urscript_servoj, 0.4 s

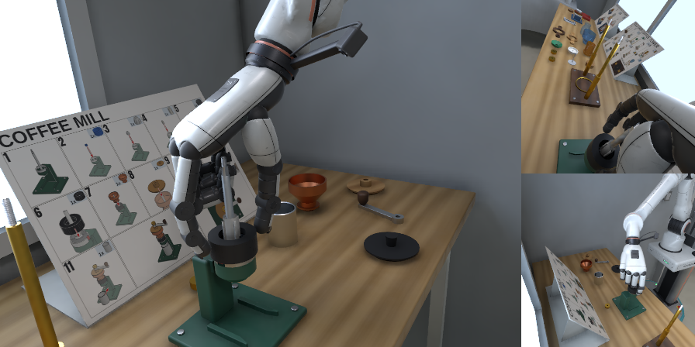R joints -14 19 111 40 46 -98, 559 259 929, -7 4 -100, 44 90 0, 38, tips 13 27 177, 30 111 178, 9 63 100, -14 58 89, -31 58 79. Torso joints 507. Base. Camera 230 577 1168, 62 -70 -35, -77 -64 -8
servoj([-0.2450, 0.3254, 1.9387, 0.6989, 0.8019, -1.7157])
rq_move(184)
set_thumb([0.013, 0.027, 0.177])
set_index([0.030, 0.111, 0.178])
set_middle([0.009, 0.063, 0.100])
set_ring([-0.014, 0.058, 0.089])
set_little([-0.031, 0.058, 0.079])
set_torso([0.507])
set_base([0.000, 0.000, 0.0000])

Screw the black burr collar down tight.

servoj([-0.2466, 0.3238, 1.9402, 0.6983, 0.7982, -1.7133])
rq_move(230)
set_thumb([-0.005, 0.045, 0.177])
set_index([0.047, 0.094, 0.177])
set_middle([0.009, 0.063, 0.099])
set_ring([-0.014, 0.058, 0.088])
set_little([-0.030, 0.058, 0.079])
set_base([0.000, 0.000, -0.0001])
